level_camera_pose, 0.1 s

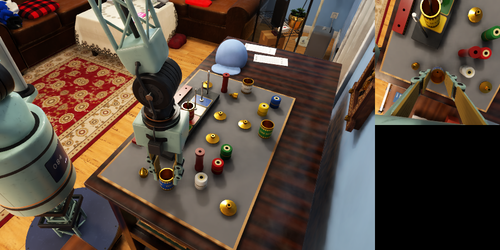R -60 640 422, 0 100 0, 97 0 -26, 47. Camera 707, 0 71 70, 100 0 0
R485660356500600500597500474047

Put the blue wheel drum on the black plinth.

R485658356500600500597500474042
